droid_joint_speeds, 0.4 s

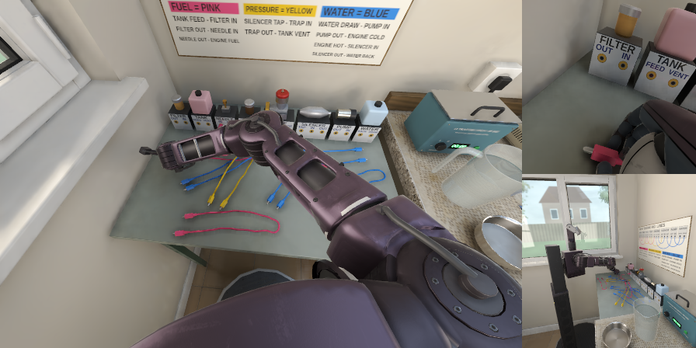R joints 78 -4 -111 62 -140 60 -51, 608 122 -2, 21 35 -91, 87 -50 1, 5, tips 15 27 90, 15 52 92, 5 36 62, -8 34 56, -18 32 50. Torso joints 641. Base. Head -18 56. Camera 119 -23 529, 53 -17 -83, -31 -95 0

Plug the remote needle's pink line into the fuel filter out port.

[-0.01, 0.00, 0.01, 0.00, -0.01, 0.00, -0.01, 0.97, 0.002, 0.010, -0.003, 0.003, -0.010, -0.005, 0.000, 0.000, 0.000, 0.000, 0.000, 0.000, 0.000, 0.000, 0.000, -0.001, 0.000, 0.000, 0.000, 0.00, 0.00]
